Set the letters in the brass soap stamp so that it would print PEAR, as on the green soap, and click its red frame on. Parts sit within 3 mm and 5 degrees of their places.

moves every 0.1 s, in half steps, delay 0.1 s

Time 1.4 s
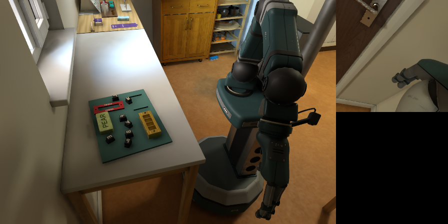C542 R557615312499600500477500403096t515488623i521606624m504606625e581552426

hold
R500496500
R500488500e500490500
R500478500e500478500
R500468500e500466500
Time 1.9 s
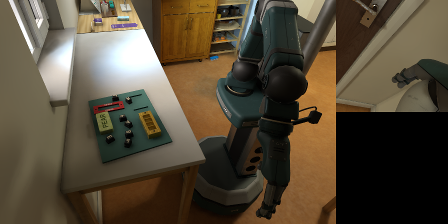C542 R556613312499600500477500403096t515488623i521606624m504606625e581551426

R500460500e500460500
R500452500e500458500
R499450502e501458503
R499454502e499458502
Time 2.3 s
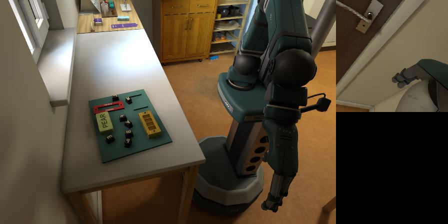C542 R556603312499600500477500403096t515488623i521606624m504606625e581543426

R500458500e500458500
R502460501e500458500
R502460501e500458500
R500458500e500458500
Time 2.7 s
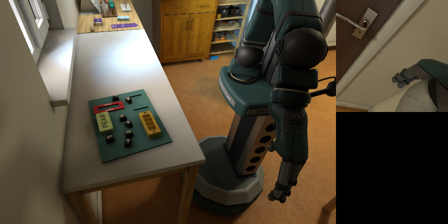C542 R557594312499600500477500403096t515488623i521606624m504606625e581534426

R500456500e500458500
R500460500e500458500
R500460500e500458500
R499458502e500458500
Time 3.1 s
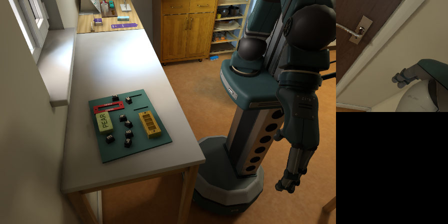C542 R557585312499600500477500403096t515488623i521606624m504606625e581524426

R499458502e500458500
R500460500e500458500
R500458500e500458500
R500458500e500458500
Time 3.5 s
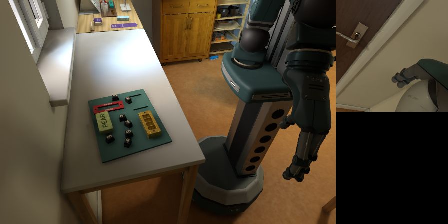C542 R557575312499600500477500403096t515488623i521606624m504606625e581515426

R500456500e500458500
R500456500e500458500
R500460500e500458500
R499466502e500458500
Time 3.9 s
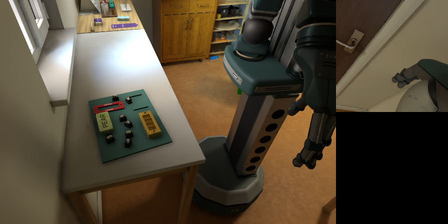C542 R557566312499600500477500403096t515488623i521606624m504606625e581506426

R499476502e500464500
R500486500e500480500
hold
hold
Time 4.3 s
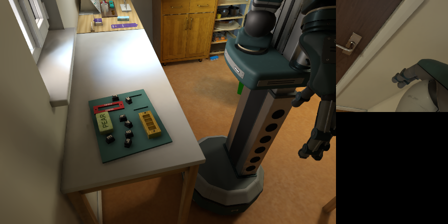C542 R556562312499600500477500403096t515488623i521606624m504606625e581498426

hold
hold
R486506520500510496500
R471518541501522489500
R454530566502534483500
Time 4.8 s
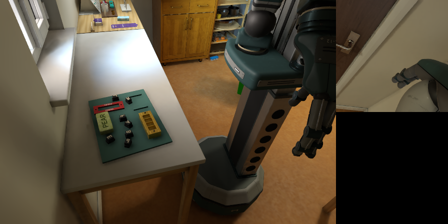C542 R555563314502600500471501404096t515488623i521606624m504606625e581498427

R441536584502544479500
R433542596503552477500
R428546601501556476500
R426548604501558476500
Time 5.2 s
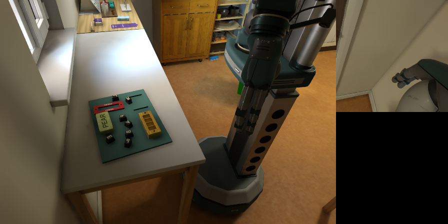C542 R543571333518598497441509420096t515488623i521606624m504606625e580494437

R425546606500560478500
R425546608500562478500
R425548608499562479500
R425548608497564479500
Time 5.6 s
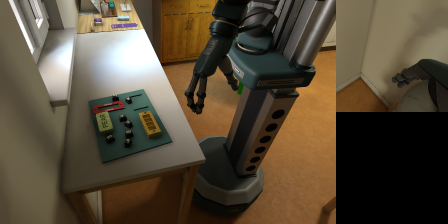C542 R529582355532594484414521454096t515488623i521606624m504606625e580491446

R426548609497566479500
R425550610496566480500
R427550611495566482500
R426548613495568482500
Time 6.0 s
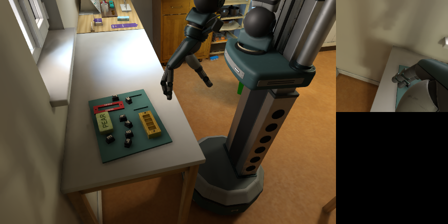C542 R515592377533587464406535499096t515488623i521606624m504606625e579491451

R426548613495570482500
R429548612495570484500
R432548611494568486500
R435544604493562488500
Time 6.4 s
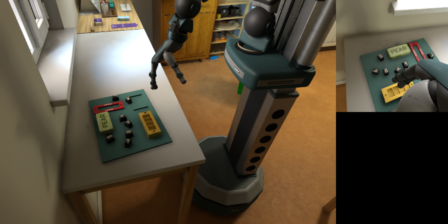C542 R500603399521581446423548542096t515488623i521606624m504606625e574491453

R442540594495556488500
R455532574495544491500
R466522555496532494500
R481512533499518497500
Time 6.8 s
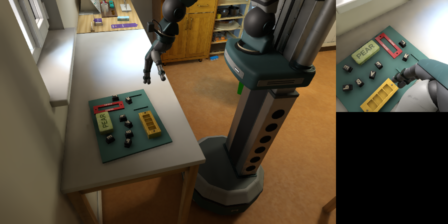C542 R489610415504578437448555565096t515488623i521606624m504606625e566493454

hold
hold
hold
hold
hold
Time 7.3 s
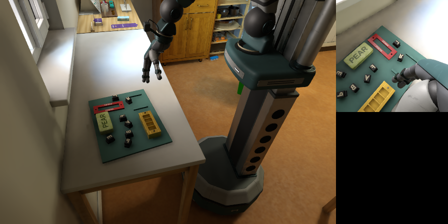C542 R488611418502578437452556567096t515488623i521606624m504606625e564494454

R500500500500500500500i502512495m500516496
Rm500522493
Ri501512494m500521492
Ri501509495m500521489
Rm500516491
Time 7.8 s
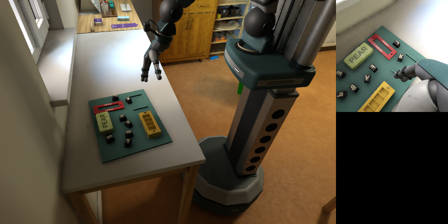C542 R488611418502578437452556567096t515488623i523616620m504626619e564494454

Rm500513493
Rm500509494
Rm501508494
Rm501507494
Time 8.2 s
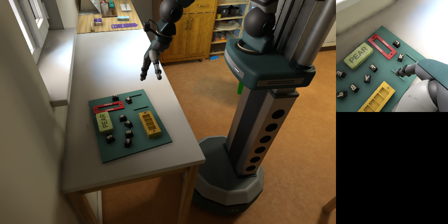C542 R488611418502578437452556567096t515488623i523620617m504644610e564494454

Rm500506495
Rm500504496
hold
R499500502502496501500m500501499
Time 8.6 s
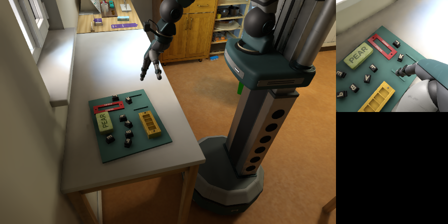C542 R488611418502578437452556567096t515488623i523621617m504652603e564494454

R500510509506482501500
R501522521513462500500
R499532538521438497500
R496540554527420495500
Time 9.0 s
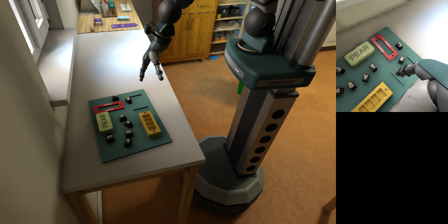C542 R488614420511581442442552562096t515487623i523621617m504653602e562495454

R489542564527412495500
R481540571525408494500
R474534576523408494500
R465532581520408492500
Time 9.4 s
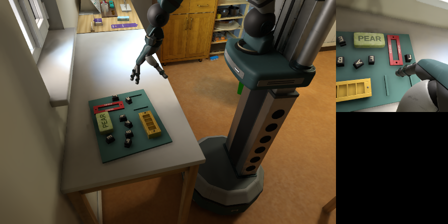C542 R487623434541588477415546524096t515487623i523621617m504653602e551499456

R456530581518408491500
R448528579513408491500
R439526575512408490500
R432524571509406491500
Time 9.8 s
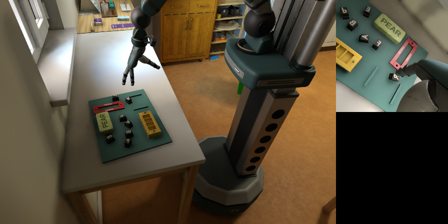C542 R478629453548585521420552471096t515488623i523621617m504653602e538507459

R430524561506412492500
R434522548504424491500
R446518533502440492500
R460512523500458496500
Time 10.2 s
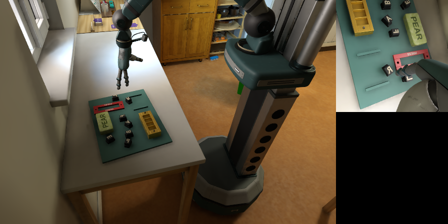C542 R463634468530580551457559432096t515488623i523621617m504653602e525520463

R479506512500478500500
hold
R500500500500498500500
hold
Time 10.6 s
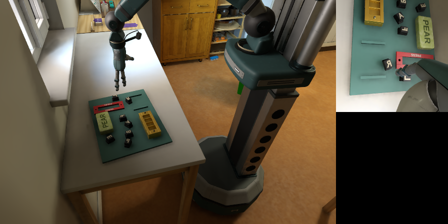C542 R457636471521580556472560425096t515488623i523621617m504653602e522524464

hold
R516510495500502500500
R531520491500504500500
R537524489500504500500
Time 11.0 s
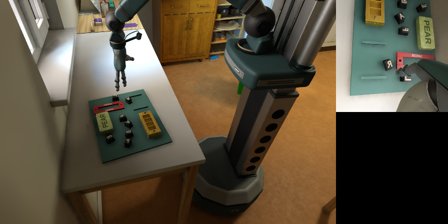C542 R458637471521580556473560425096t515488623i523621617m504653602e522524464

R532524489500504500500
R519524494
R505524498
R502528501
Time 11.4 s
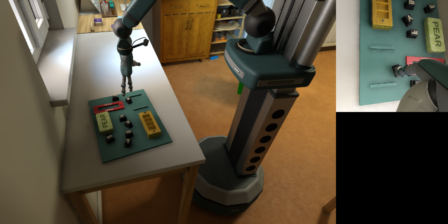C542 R464642469523580556471560426096t515488623i523621617m504653602e523523463

R500530500
R500530500
R500526500
R500520500
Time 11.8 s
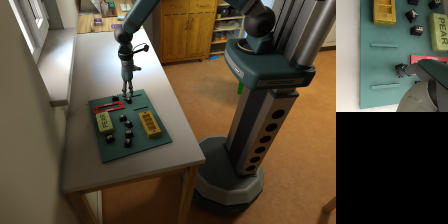C542 R465649469523580556471560426096t515488623i523621617m504653602e520527463

R501514498499504502500
R511508492499520502500
R519502485500540500500
R529500477500564500500
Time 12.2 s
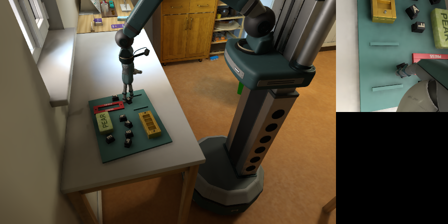C542 R466652468526580554466560428096t515488623i523621617m504653602e519528463

R537500469500584500500
R536498462500592500500
R527498455500594500500
R517500448500594500500
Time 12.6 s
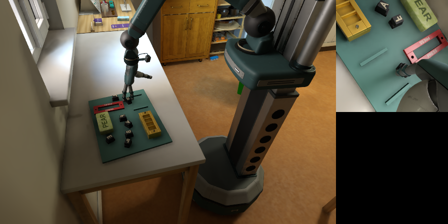C542 R474652461551580531432560459096t515488623i523621617m504653602e521525461

R509500446500594500500
R498500445500596500500
R488500447500596500500
R479500452500594500500
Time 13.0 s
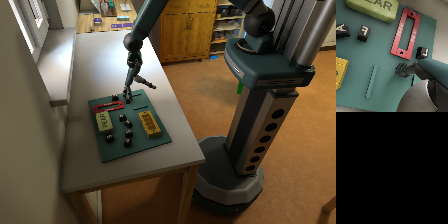C542 R476652447559580489421560514096t515488623i523621617m504653602e523523457

R471500455500594500500
R463500462500594500500
R458500468500592500500
R458500477500584500500
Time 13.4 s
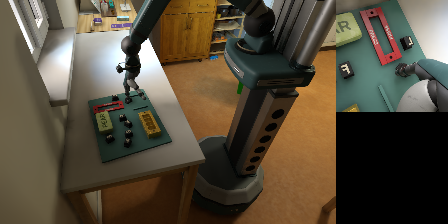C542 R469652436538580453450560562096t515488623i523621617m504653602e522525453

R461500485500574500500
R466500492499562502500
R470500497499550502500
R478500500500538500500
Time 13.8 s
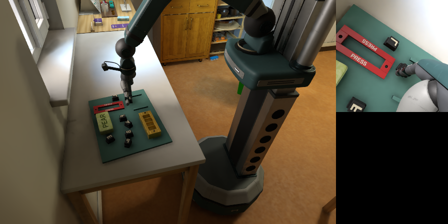C542 R459652432507580440491560579096t515488623i523621617m504653602e521527451

R484500501500526500500
R497498501500506500500
R507498499500488500500
R515496501500474500500
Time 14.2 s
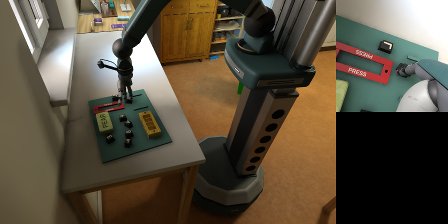C542 R455652432495580440506560580096t515488623i523621617m504653602e520529451

R520494501500466500500
R525480503500458500500
R526464506500454500500
R520452505500464500500
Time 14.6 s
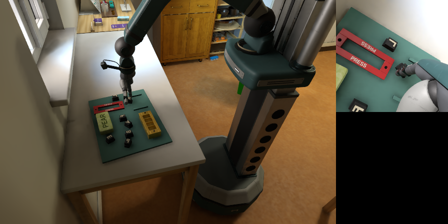C542 R460650432510580441487560579096t515488623i523621617m504653602e522526451

R514448503500474500500
R521460495500462500500
R528476489500442500500
R530484488500426500500
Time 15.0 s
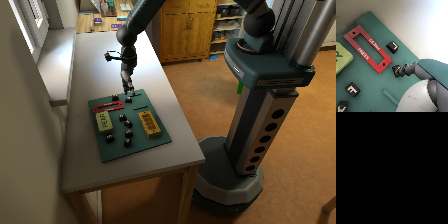C542 R465640432526580446465560572096t515488623i523621617m504653602e527518453

R533488492501416498500
R529490496501412498500
R521492499500412500500
R513494502500412500500
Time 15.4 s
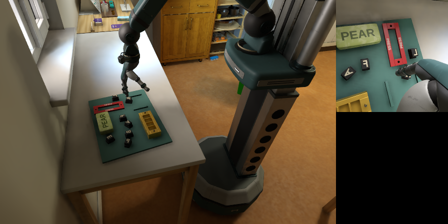C542 R473637431552580471430560539096t515488623i523621617m504653602e530516451

R504498504500412500500
R496500504500412500500
R488502505500414500500
R479502503500414500500
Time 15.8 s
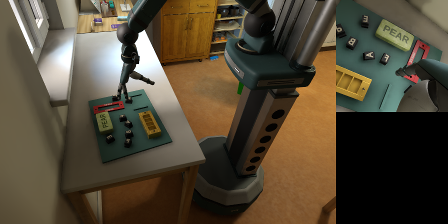C542 R475636433559580509421560487096t515488623i523621617m504653602e529517450

R473502500501412498500
R465504494500412500500
R461506489500414500500
R458504486500420500500
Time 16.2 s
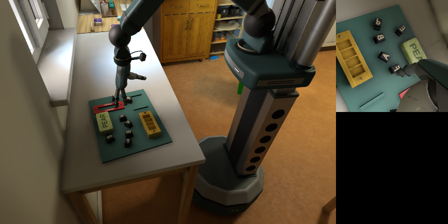C542 R468637435541580544446560441096t515488623i523621617m504653602e526521448

R461504483500428500500
R470504485500446500500
R477502489500462500500
R487500494500478500500
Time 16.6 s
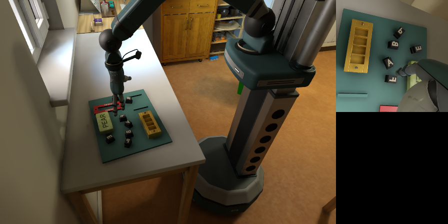C542 R459638432513580559483560422096t515488623i523621617m504653602e522527444

hold
R500500500
R500500500
R503502499
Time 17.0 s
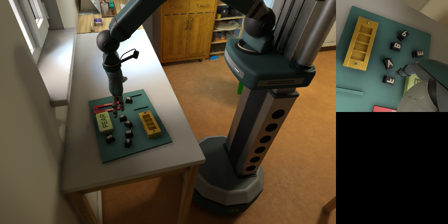C542 R457638431507580560491560421096t515488623i523621617m504653602e522528444

R516510499500502500500
R528518498500504500500
R535522497500504500500
R534524499499504502500
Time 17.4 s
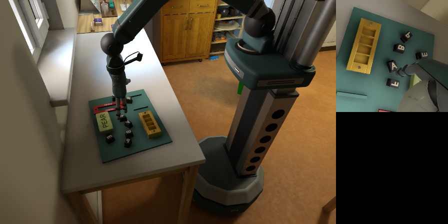C542 R461641431508580560489560421096t515488623i523621617m504653602e522527443

R521524499
R507524499
R500528500
R499530502
